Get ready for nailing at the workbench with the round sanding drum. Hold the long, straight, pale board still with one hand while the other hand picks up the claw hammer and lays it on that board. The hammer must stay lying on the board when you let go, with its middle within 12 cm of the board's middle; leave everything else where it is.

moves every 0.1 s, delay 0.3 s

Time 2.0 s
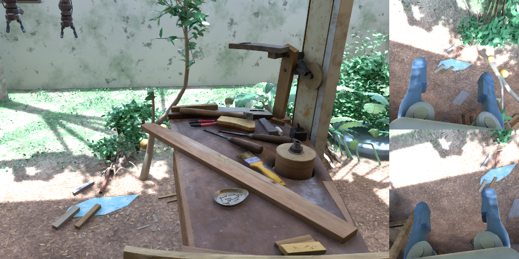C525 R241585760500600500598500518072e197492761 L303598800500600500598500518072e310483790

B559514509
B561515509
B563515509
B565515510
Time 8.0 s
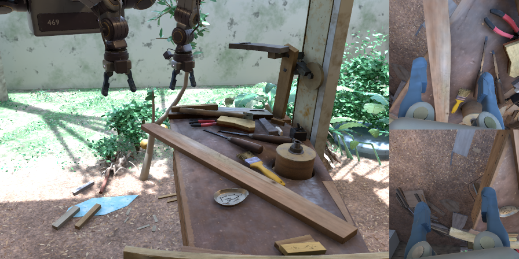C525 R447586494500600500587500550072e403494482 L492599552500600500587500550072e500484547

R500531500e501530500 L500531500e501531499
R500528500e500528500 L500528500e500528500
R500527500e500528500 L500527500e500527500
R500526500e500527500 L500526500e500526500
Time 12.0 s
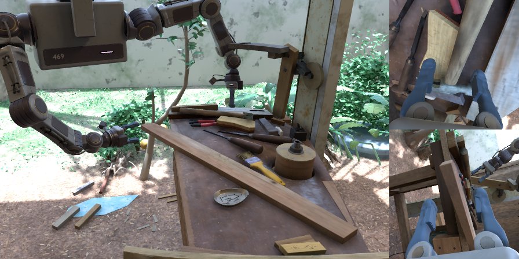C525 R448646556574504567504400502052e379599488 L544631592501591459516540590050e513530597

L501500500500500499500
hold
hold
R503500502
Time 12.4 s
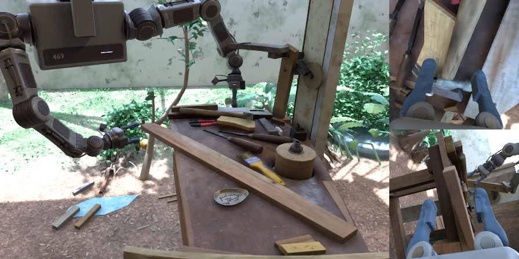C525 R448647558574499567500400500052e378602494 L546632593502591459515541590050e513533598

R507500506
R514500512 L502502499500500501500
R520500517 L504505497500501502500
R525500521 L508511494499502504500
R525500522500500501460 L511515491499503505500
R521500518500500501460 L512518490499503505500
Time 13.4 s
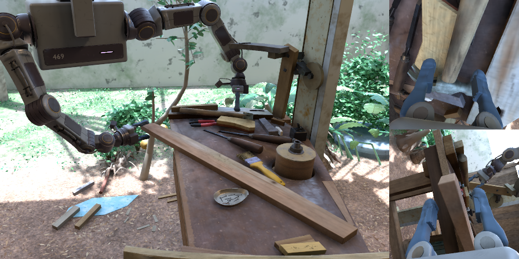C525 R457647566574499568500400499045e384604503 L549636591497591458516542589050e514539600

L501509496
L501505498
hold
hold
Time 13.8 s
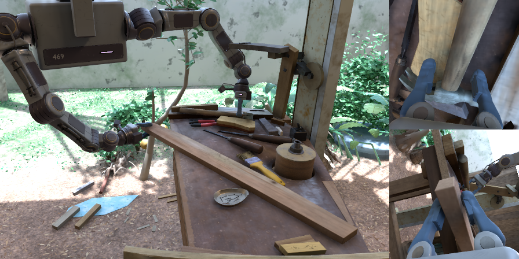C525 R459647567574499568500400499019e385604506 L550641587493590457515543589050e513544602

L500500500500500500460
L500501500500500500460
L500501499500500500460
L500501500500500500460
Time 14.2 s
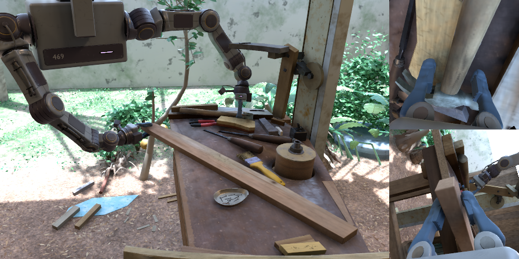C525 R459647567574499568500400499019e385604506 L551642587494590457515543589050e513545602

L500500500500500500460
L500500500
hold
hold
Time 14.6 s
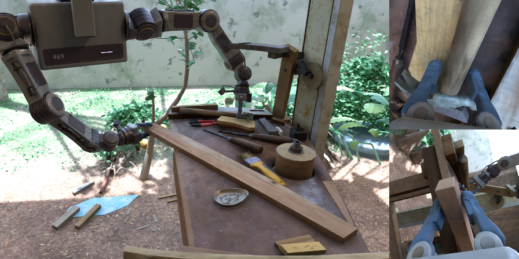C525 R459647567574499568500400499019e385604506 L551643587494590457515543589031e513546603

hold
hold
hold
hold
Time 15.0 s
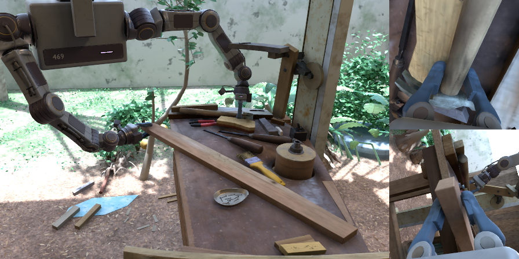C525 R459647567574499568500400499019e385604506 L551643587494590457515543589024e513546603

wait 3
L500497500
L500494500
L499487500
L498482501
L491478502501501500500
L484475504502501499500
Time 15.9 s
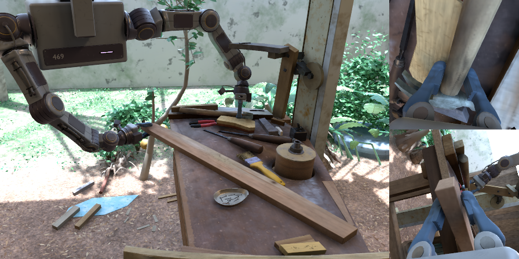C525 R459647567574500568500400499019e385604506 L550642587494590457515543589023e513545602

L478475505
L475477506502500500500
L478482506502500500500
L483487504502500500500
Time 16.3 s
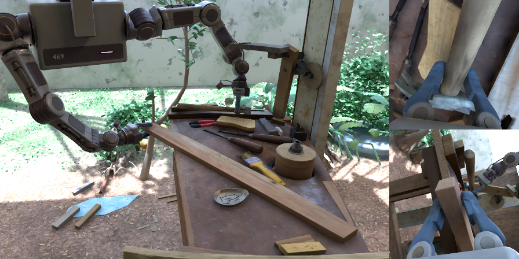C525 R459647567574500568500400499019e385604506 L547636587494591459516542589023e514538599

L490492503
hold
hold
hold
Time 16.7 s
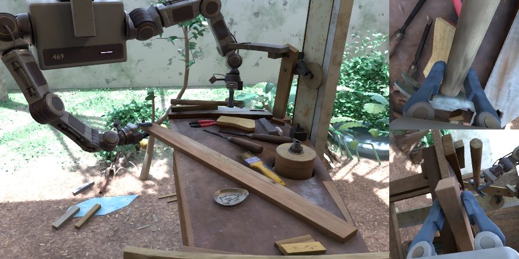C525 R459647567574500568500400499019e385604506 L540630589495592460516540590023e514529595

L495498499
L488498496501501501500
L474497492502502501500
L461497488503503501500
L448496484504503501500
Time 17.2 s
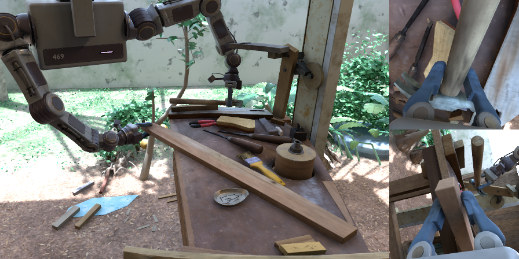C525 R459647567574500568500400499019e385604506 L539630589495592461517540590023e514528594

L440496481505503502500
L438496478505504502500e496481476
L441496474505505502500e496484477
L455496467506507501500e495486475
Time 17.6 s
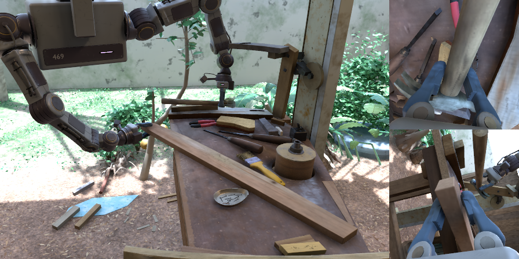C525 R459647567574500568500400499019e385604506 L529629585494593463519537591023e514524589

L471496458506508500500
L490497448507510498500
L504498440507512497500
L514499435507513496500
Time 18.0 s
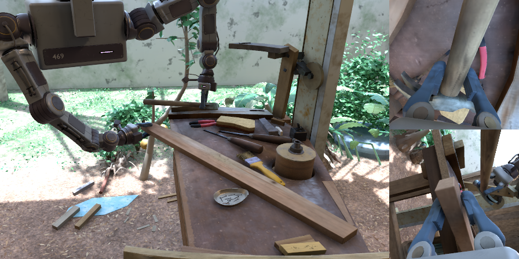C525 R459647568574499568500400499019e385604506 L510629577491595469523532592023e512518581

L519499432507514496500
L520498432507513496500
L521498431507513496500
L520498431507513495500
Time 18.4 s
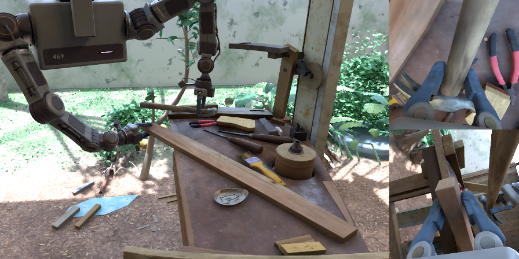C525 R459647568574500568500400499019e385604506 L508629562490597477533525591023e510515568

L520499431507513495500
L520499431507513495500
L520499431507513495500
L520498431507514495500
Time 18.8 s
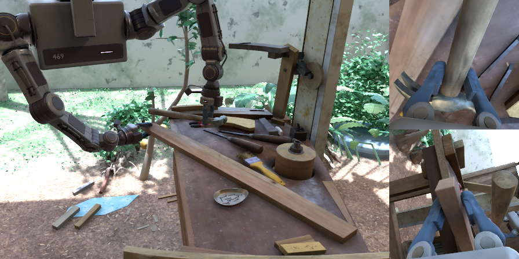C525 R459647568574500568500400499019e385604506 L516629538492599488549514586023e506515551

L520499432507513496500
L521502436506512496500
L522507441504511496500
L524514450503509497500
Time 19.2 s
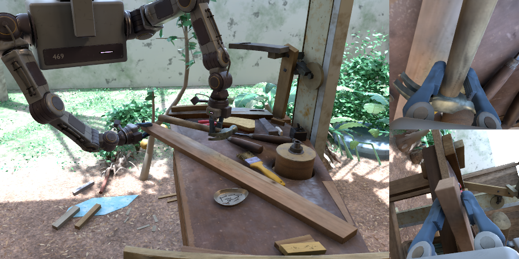C525 R459647568574500567500400499019e385604506 L522629516496600498561504579023e500521537

L524520459501507498500
L522524470
L519524479500503499500
L514522488
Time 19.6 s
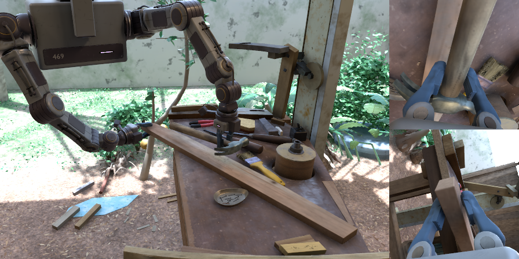C525 R459647568574500567500400500019e385604506 L529632496499600505571497570023e496535527

L510518495
L506513499
L505508500
L503503500
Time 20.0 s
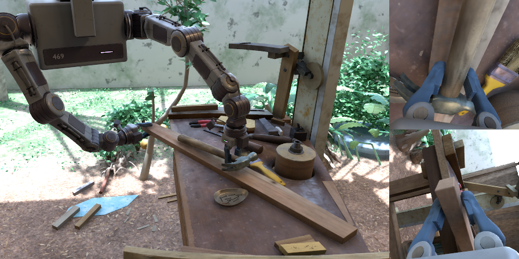C525 R459647568574500567500400500019e385604506 L535640487500600506574497567023e496555527

hold
L502500501500500499500
hold
hold
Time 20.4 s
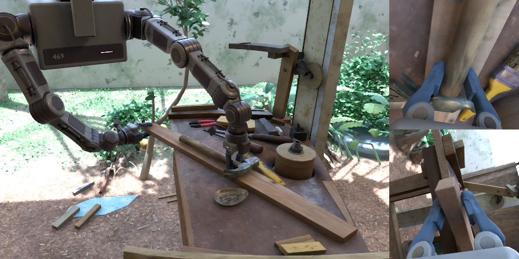C525 R459647568574500567500400500019e385604506 L536644487500600505574497567022e496562528

hold
L501502501500500499528
hold
hold
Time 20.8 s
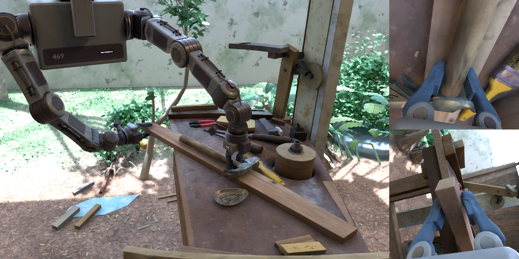C525 R459647568574500568500400499019e385604506 L536644487500600505574497567022e496562528

L500502500
hold
hold
hold
